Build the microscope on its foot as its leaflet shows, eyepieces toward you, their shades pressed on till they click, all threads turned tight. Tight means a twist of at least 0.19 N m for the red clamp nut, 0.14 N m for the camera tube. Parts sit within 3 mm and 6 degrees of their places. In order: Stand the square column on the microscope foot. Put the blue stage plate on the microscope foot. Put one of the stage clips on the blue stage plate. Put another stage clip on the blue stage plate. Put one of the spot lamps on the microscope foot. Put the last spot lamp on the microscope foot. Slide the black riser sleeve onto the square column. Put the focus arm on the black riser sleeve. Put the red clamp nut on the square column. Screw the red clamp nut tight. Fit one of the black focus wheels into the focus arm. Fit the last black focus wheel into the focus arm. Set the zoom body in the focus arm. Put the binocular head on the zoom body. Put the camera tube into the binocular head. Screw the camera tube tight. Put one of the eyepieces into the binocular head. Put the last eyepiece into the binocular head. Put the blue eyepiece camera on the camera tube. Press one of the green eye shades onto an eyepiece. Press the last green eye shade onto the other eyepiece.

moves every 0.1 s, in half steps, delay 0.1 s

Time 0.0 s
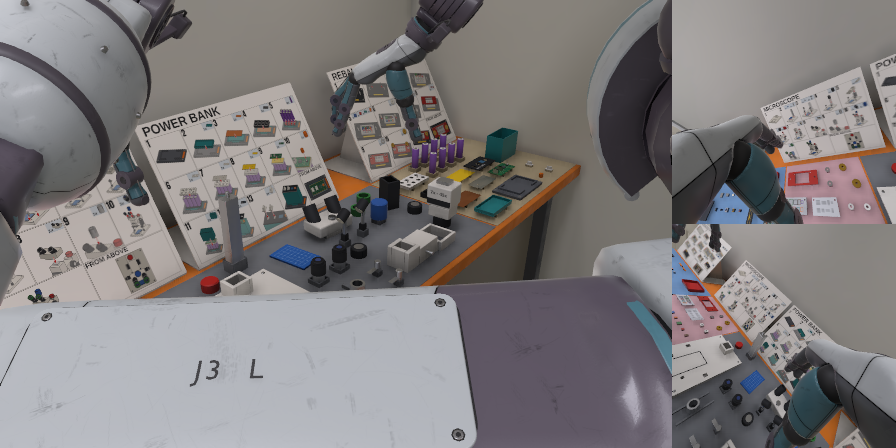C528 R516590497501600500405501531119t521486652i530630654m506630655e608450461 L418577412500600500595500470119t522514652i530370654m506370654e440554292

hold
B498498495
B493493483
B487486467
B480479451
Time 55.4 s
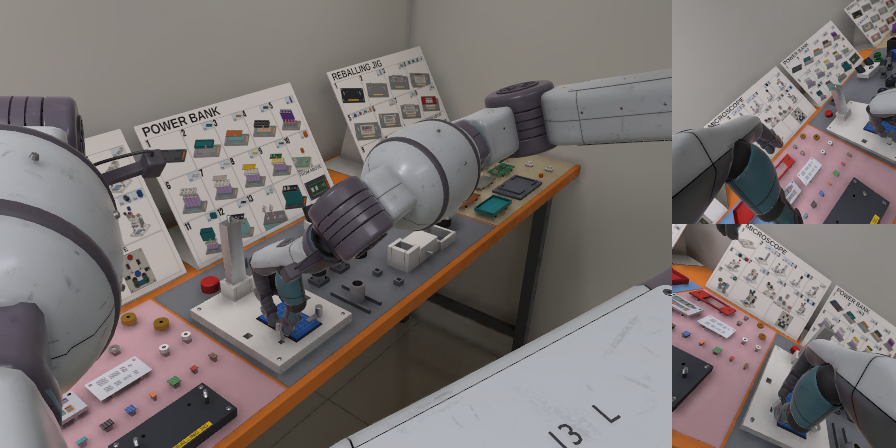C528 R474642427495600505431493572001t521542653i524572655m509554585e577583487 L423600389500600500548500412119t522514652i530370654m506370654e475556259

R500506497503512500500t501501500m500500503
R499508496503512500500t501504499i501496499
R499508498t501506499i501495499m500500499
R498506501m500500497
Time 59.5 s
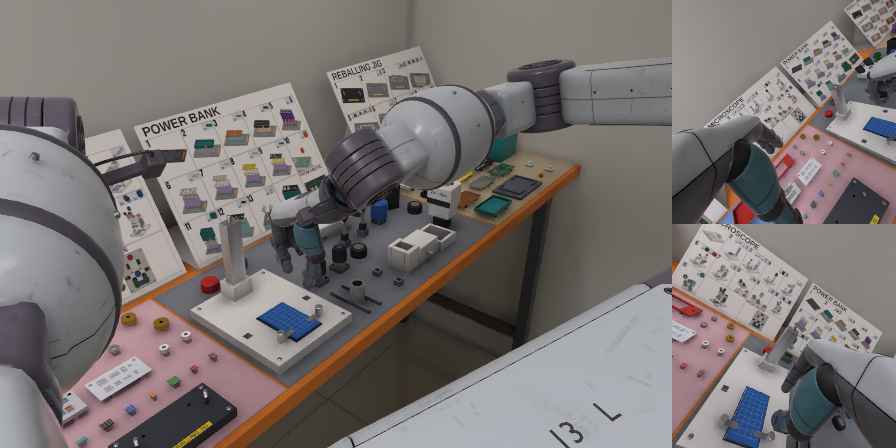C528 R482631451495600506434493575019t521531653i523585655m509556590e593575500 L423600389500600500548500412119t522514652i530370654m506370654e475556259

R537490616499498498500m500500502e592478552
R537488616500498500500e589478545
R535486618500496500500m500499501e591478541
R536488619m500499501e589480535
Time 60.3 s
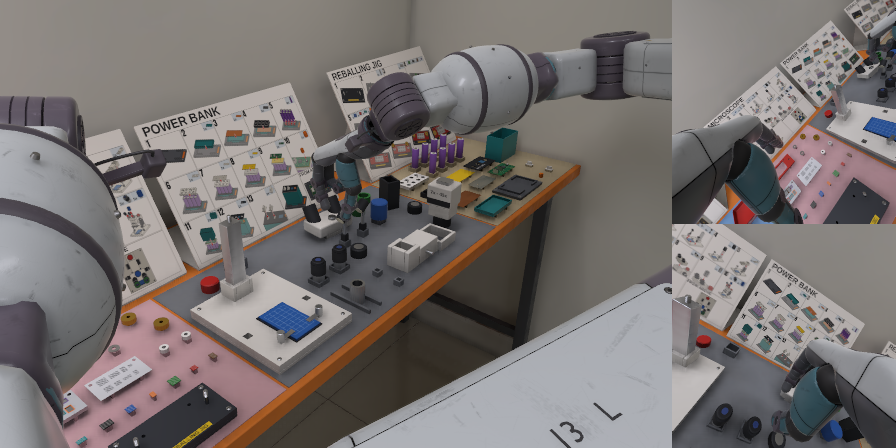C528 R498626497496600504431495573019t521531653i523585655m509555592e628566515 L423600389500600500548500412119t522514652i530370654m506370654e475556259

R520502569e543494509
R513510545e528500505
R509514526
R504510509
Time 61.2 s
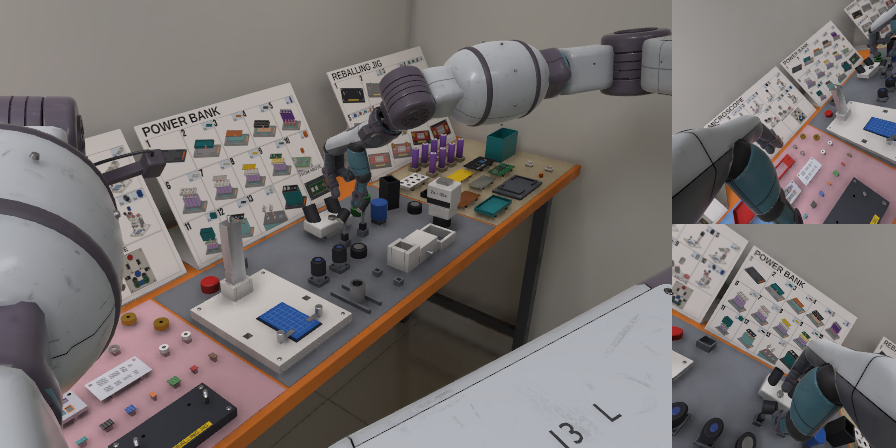C528 R501628508496600504431495572019t521531653i523585655m509555592e634566516 L423600389500600500548500412119t522514652i530370654m506370654e475556259

R497524500
R498534501500498500500
R498536501
R500532503
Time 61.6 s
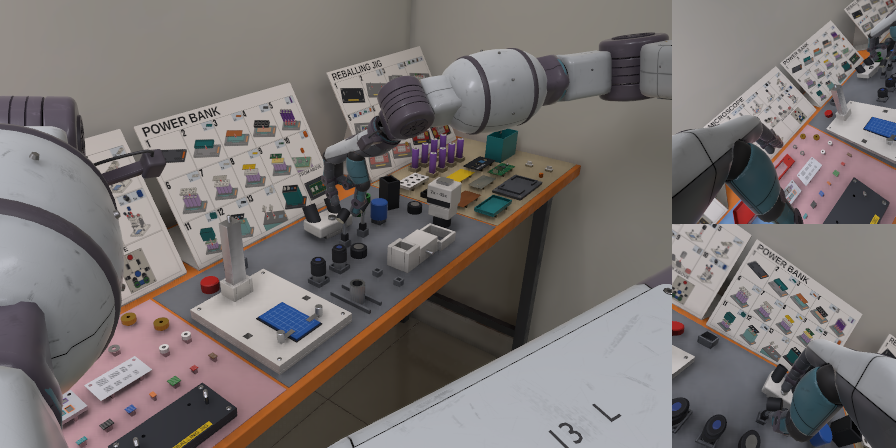C528 R501634508496600504430495572019t521531653i523585655m509555592e634569515 L423600389500600500548500412119t522514652i530370654m506370654e475556259

R498522501
R500512500
Re498494501
hold
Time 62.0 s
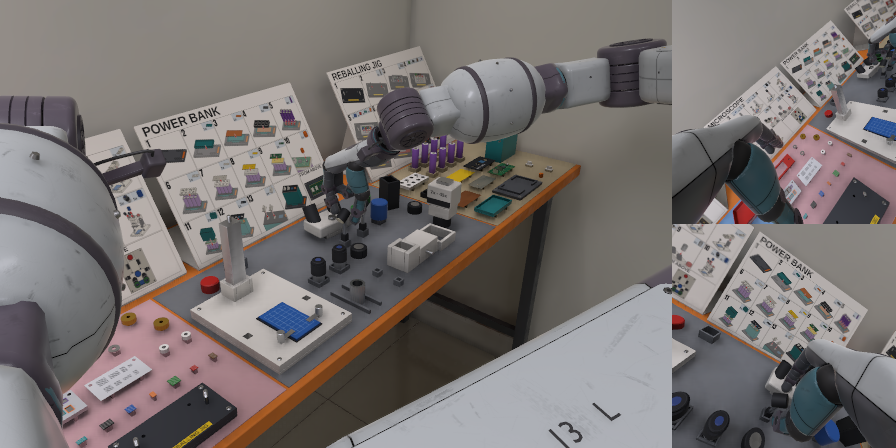C528 R501638508496600504430495572019t521531653i523585655m509555592e634570515 L423600389500600500548500412119t522514652i530370654m506370654e475556259

Rt500502500i500497500
Rt500505500i500494500
Rt500509500
Rt500504500i501494500
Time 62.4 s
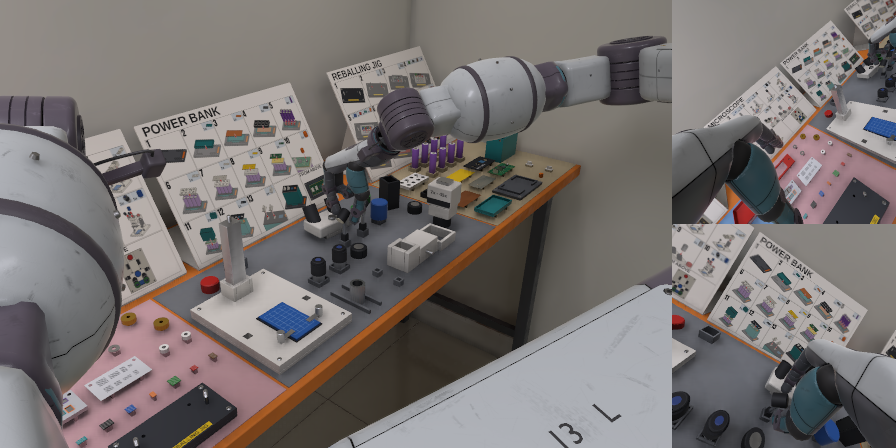C528 R501637508496600504430495572012t521535653i523581655m509555592e634570515 L423600389500600500548500412119t522514652i530370654m506370654e475556259

Rt500504500i501494500
Rt500503500
Rt500499500i500499500
Rt501505498i501495498m500500499
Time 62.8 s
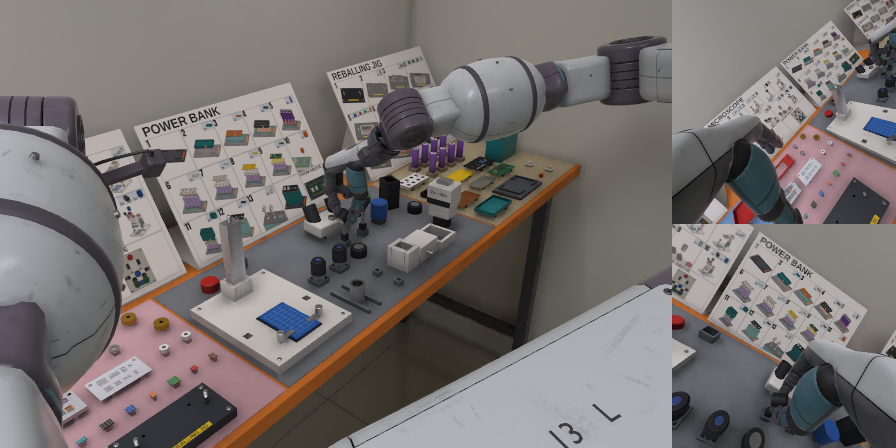C528 R501637508496600504430495572007t521538653i524577655m509555592e634570515 L423600389500600500548500412119t522514652i530370654m506370654e475556259

Rt501509497i502490497m500499496
Rt501513496i502488496
Rt501512497m500500496
Rm500500496
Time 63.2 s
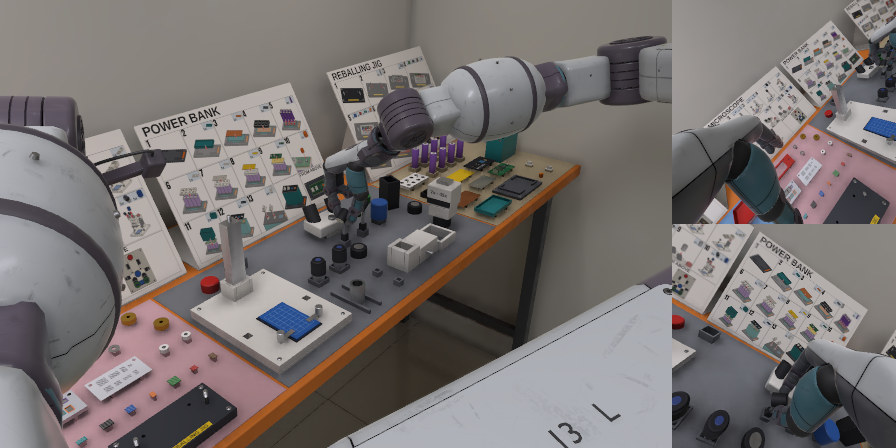C528 R501637508496600504430495572005t521539652i524575655m509554588e634570515 L423600389500600500548500412119t522514652i530370654m506370654e475556259

Rm500500496
Rm500500496
hold
R500498500m500500496
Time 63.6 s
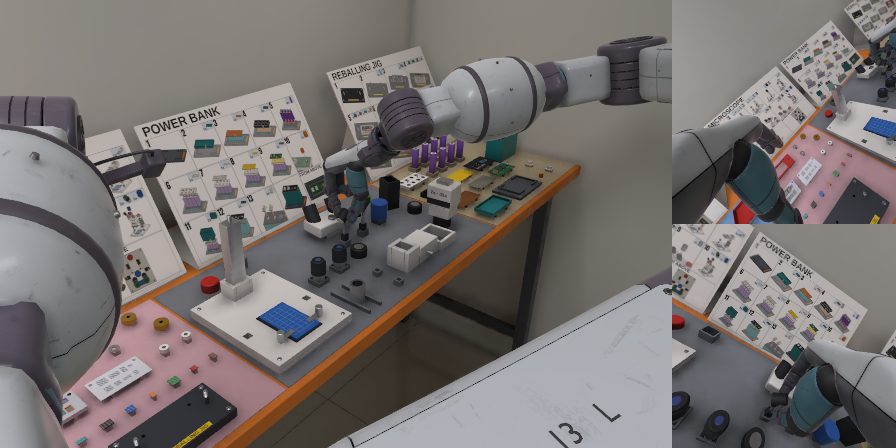C528 R501637508496600504430495572005t521539653i524575654m509554584e634570515 L423600389500600500548500412119t522514652i530370654m506370654e475556259

R500492500
R500484500m500500497
R500480500m500501498
R500476500
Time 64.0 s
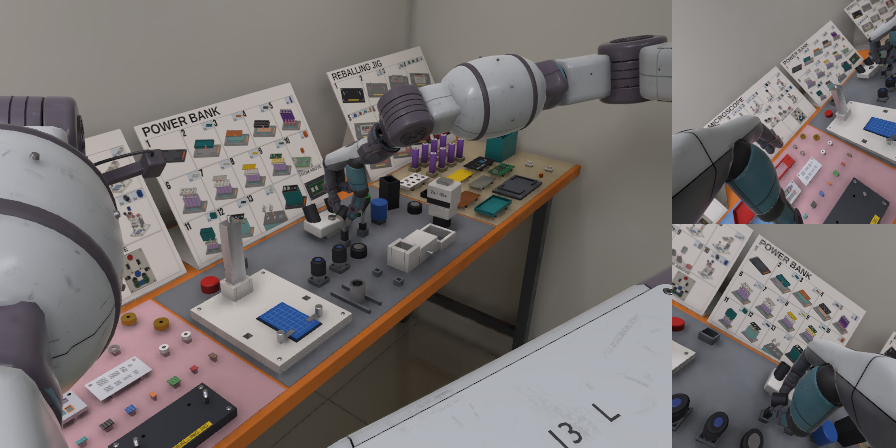C528 R501635508496600504430495572005t521539653i524575654m509554580e634569515 L423600389500600500548500412119t522514652i530370654m506370654e475556259

R500466500
R499450498500498500500
R496430491500488500500e502464506
R489422478500476500500e502460506
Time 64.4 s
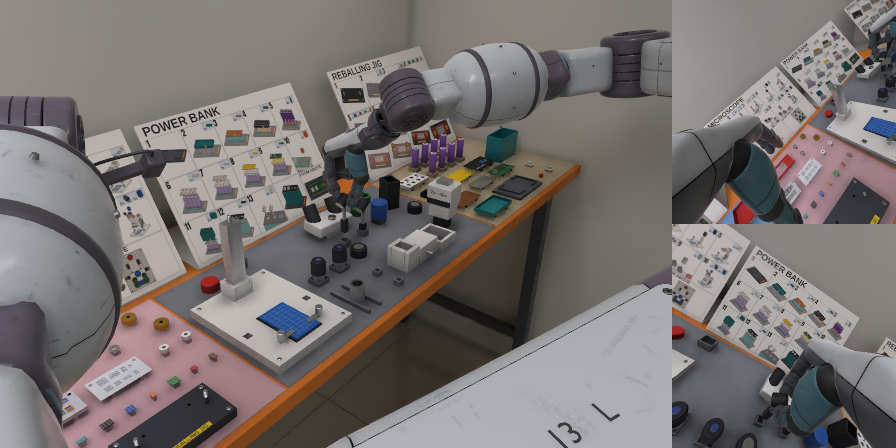C528 R501625508496600504428495569006t521539653i524575654m509555579e635565516 L423600389500600500548500412119t522514652i530370654m506370654e475556259

R480442462500458500500e503468505
R477476450499442498500e501486502
R473494445499436498500e498490501
R470500445498434501500e493492500
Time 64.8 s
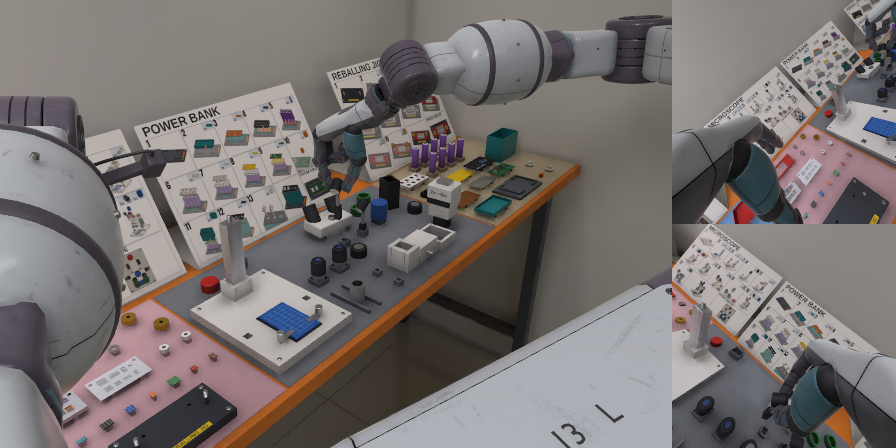C528 R496617499496600502408495539006t521539653i524575654m509555579e634560516 L423600389500600500548500412119t522514652i530370654m506370654e475556259

R469500443498434501500
R471500442498434501500
R472500444497434500500
R472502444496434501500
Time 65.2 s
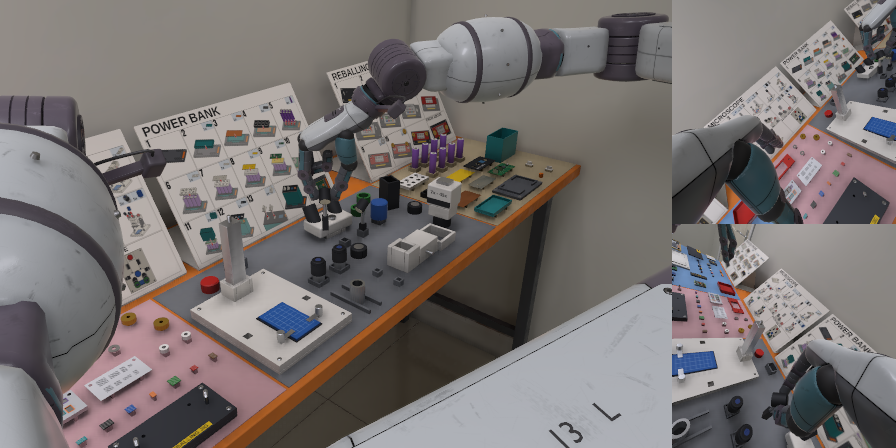C528 R490617487496600500400496493006t521539653i524575654m509555579e629559516 L423600389500600500548500412119t522514652i530370654m506370654e475556259

R469502443496432501500
R469502443498434501500e438520483
R469502443498434501500e430520478
R471502442497434500500e424522473
